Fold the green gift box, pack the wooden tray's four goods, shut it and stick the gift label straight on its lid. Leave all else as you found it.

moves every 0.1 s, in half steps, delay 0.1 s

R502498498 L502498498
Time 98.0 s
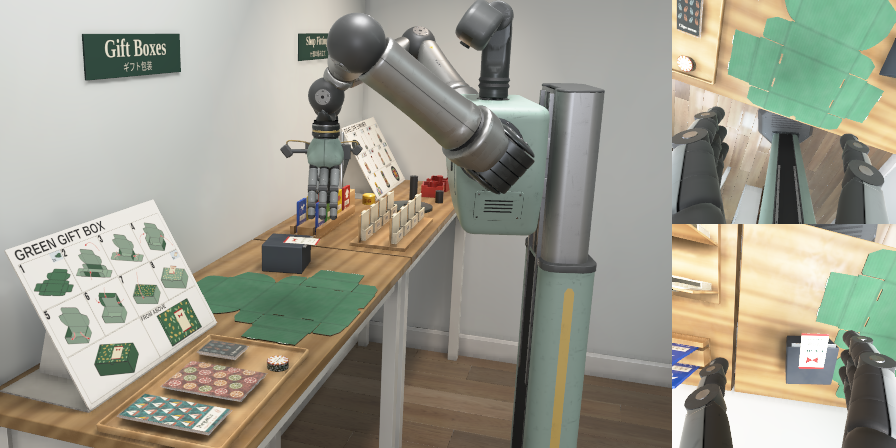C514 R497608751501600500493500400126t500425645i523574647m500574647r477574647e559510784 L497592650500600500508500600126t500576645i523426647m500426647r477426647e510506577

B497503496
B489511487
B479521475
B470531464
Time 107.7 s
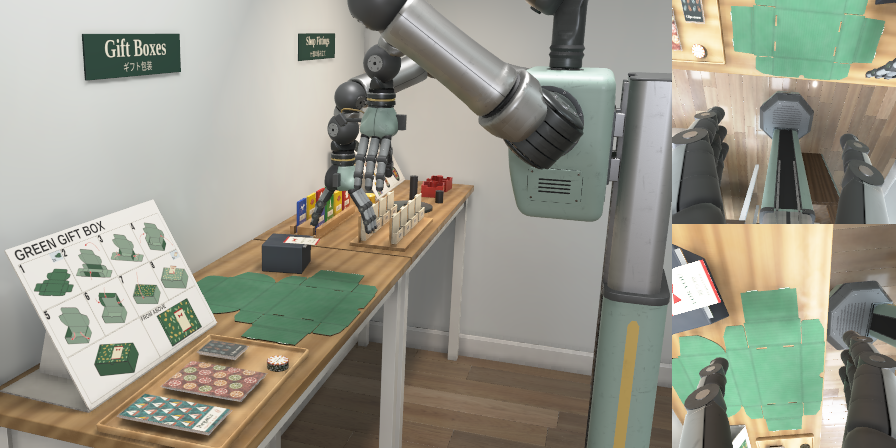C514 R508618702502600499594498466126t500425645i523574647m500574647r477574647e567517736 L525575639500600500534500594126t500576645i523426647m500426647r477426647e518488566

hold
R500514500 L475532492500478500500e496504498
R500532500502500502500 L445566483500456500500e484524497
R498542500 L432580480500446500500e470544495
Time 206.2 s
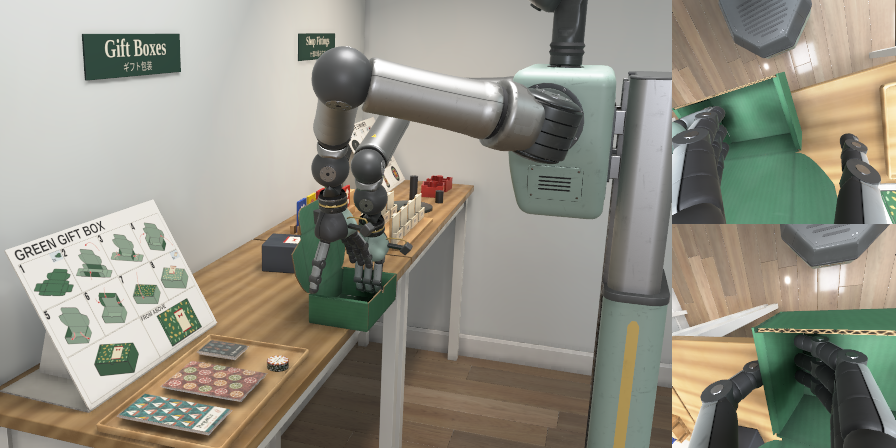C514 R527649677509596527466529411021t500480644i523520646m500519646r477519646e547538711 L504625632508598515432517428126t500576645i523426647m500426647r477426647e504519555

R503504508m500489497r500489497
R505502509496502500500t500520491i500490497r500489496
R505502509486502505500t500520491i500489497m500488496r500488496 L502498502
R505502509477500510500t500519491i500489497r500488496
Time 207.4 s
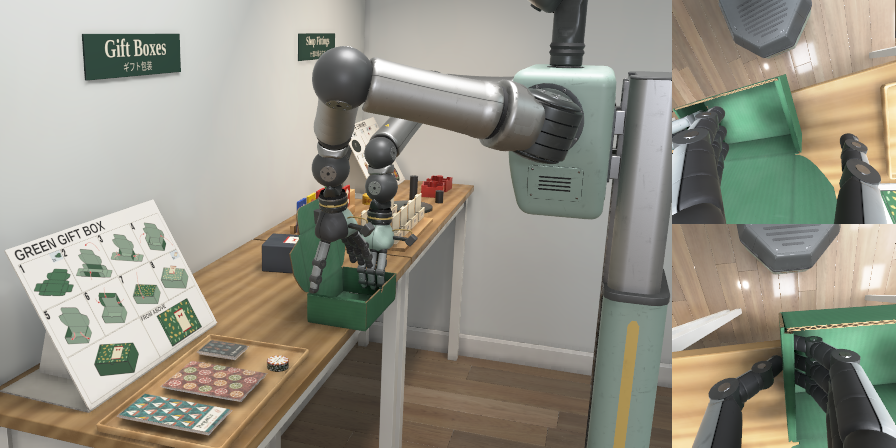C514 R528649680498600494464493407003t500492641i523514646m500513645r477513645e564537737 L504625633508599515432517428126t500576645i523426647m500426647r477426647e504519555

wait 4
R504498500
hold
hold
hold
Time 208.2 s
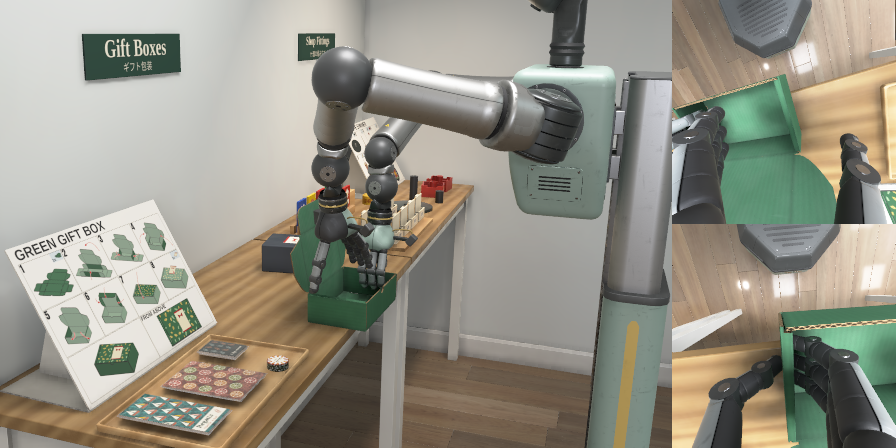C514 R528649680498600494464494407003t500491641i523513647m500513646r477512645e564537737 L504625632508598515432517428126t500576645i523426647m500426647r477426647e504519555

R502504500490500503500t500511496i500489495
R504510502481500506500t500508498i500490496m500489495r500488495e531512535 L504498500502504500500
R506514505479500508500t500506499i500491496m500490496r500489495 L513500507506526503500
R505518507481500508500t500506499i500492497 L521500512512550505500
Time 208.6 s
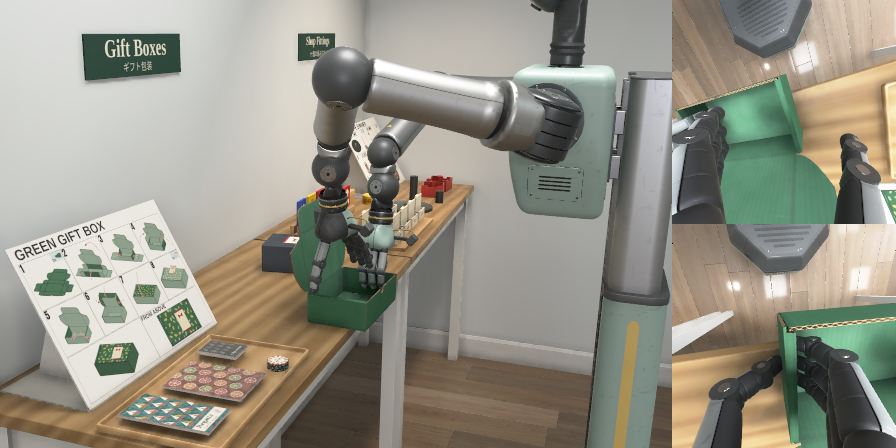C514 R528649680495599485465484408003t500491642i523513646m500512645r477512645e568538741 L505625633509598516430517431126t500576645i523426647m500426647r477426647e504519554

R505522507481500508500t500506499i500494498m500492497r500491496 L525500512513560507500e502494502
R505524507481500506500 L525500514513560507500e501492506
R505522507488500503500i500495498m500493497r500492497 L525502514513560507500e500498502
Rt500506498 L523502514516562505500e500500502
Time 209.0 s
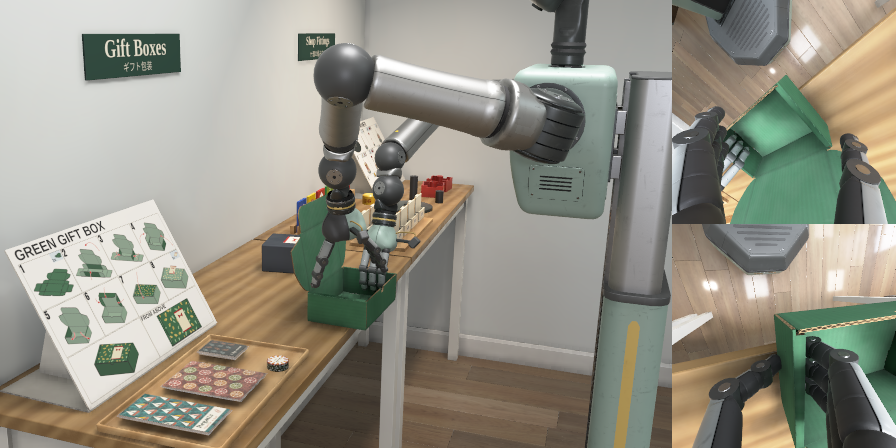C514 R528651680489595472466470411004t500490643i523512646m500512645r477512644e577542748 L510625636512597521406518470126t500576645i523426647m500426647r477426647e505518555

Rt500510495m500495498r500495499 L523500514516562505500e499498506
L523500514515562507500e499498508
Rt500508496i500493497 L525500514513562507500e499496512
Rt500506498i500492497m500492498r500493498 L525500514513562507500e499496516
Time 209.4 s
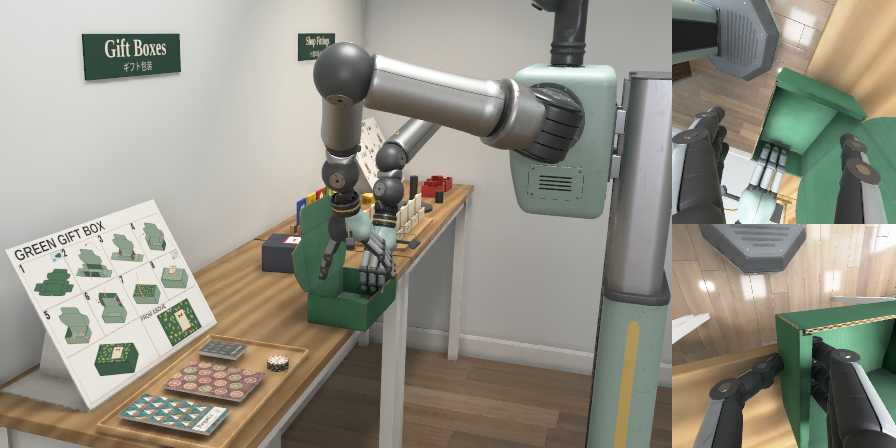C514 R528652680489595471466469411004t500492641i523514646m500514645r477513645e578543749 L515626639518595525403514518126t500576645i523426647m500426647r477426647e505518555

L525500514513562507500e498494518
L523500512514556505500e500492522
L513498507510534503500e501496514
L506498503e500502504
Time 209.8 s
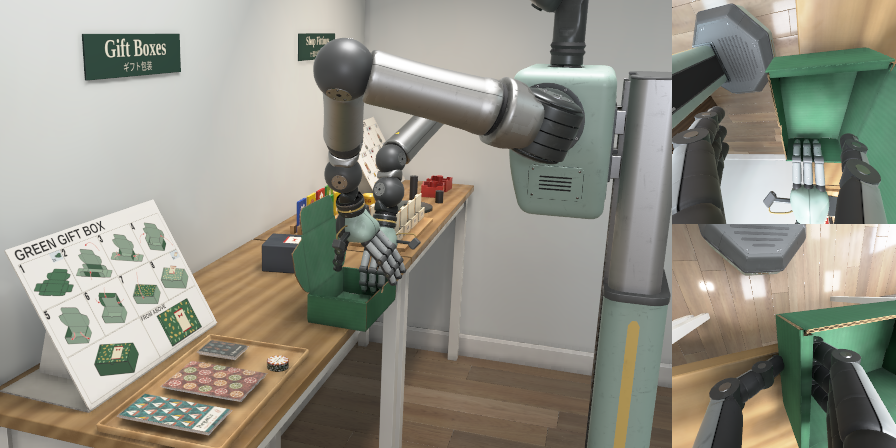C514 R528652680488595471466469411004t500492641i523514646m500514646r477514646e578543749 L520626642524594525419506558126t500576645i523426647m500426647r477426647e505516559

L502500500500502500500
Rt500505499r500491497
hold
L502498496
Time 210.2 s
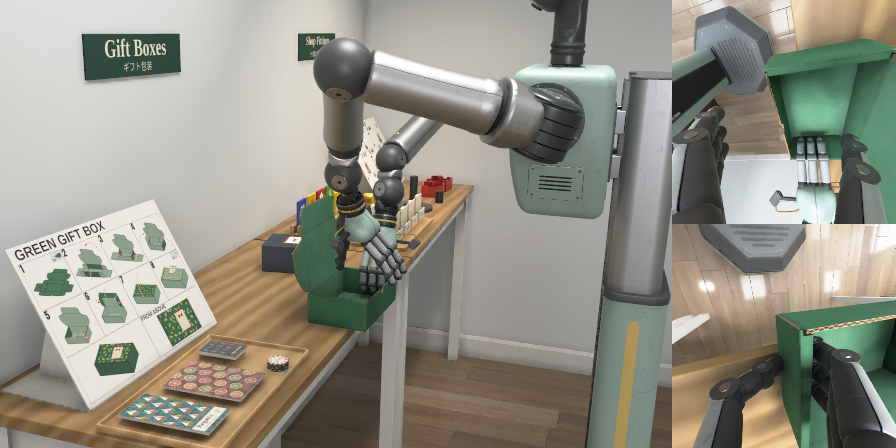C514 R528652680488595471466469411004t500492641i523514646m500514646r477513646e578543749 L520626642525594524420506560126t500576645i523426647m500426647r477426647e505516560

R504506502 L506490474e501510466
R504504500502500498500t500504499r500492497 L504482450e506512436
R498504500512500495500t500503499i500492497m500492497 L476484430498496504500
R490504501523500492500 L441492418493492505500e514508431
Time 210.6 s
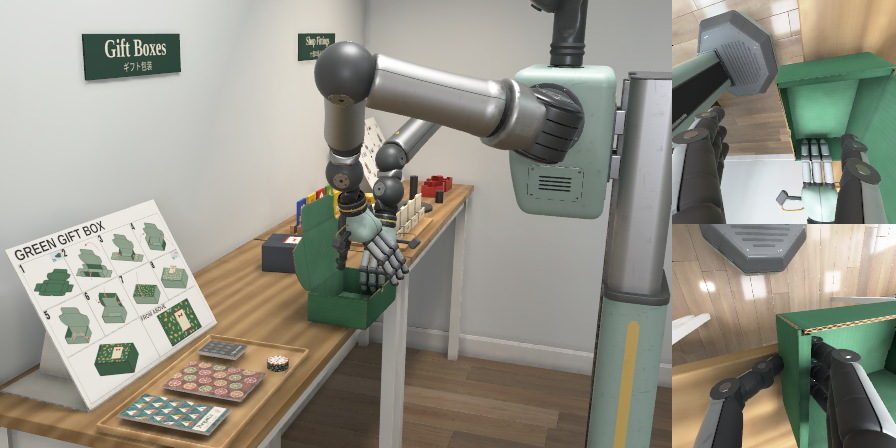C514 R528652680489595472466470411004t500492642i523514646m500514646r477513646e578543749 L520624635524594524420505560126t500576645i523426647m500426647r477426647e505517553

R478502504527498490500m500493497 L422500413491490505500e514514435
R470502503527498488500i500494498 L418502412490490505500e514522439
R463502505527498488500 L418500412489492507500e515516449
R463502507525498490500 L421500415489492507500e514510459
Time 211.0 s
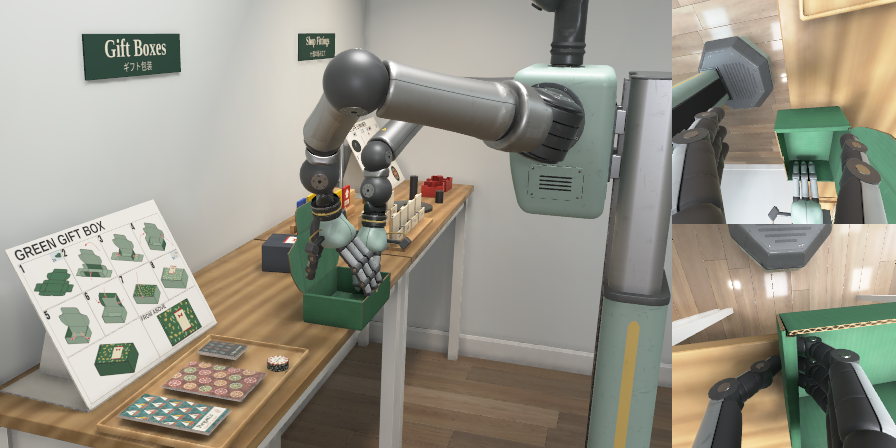C514 R524652681497599490466490407005t500490642i523512645m500512645r477512645e566539739 L503623616519596520415505553126t500576645i523426647m500426647r477426647e509520538

R465502509516498495500t500506498i500496499m500496499r500495498 L421498415489490507500e513512463
R469502509 L423498415491490507500
R477502508 L423498417491490507500
R485502507t500506498i500497499m500497499r500496499 L421498417489490509500e505516484
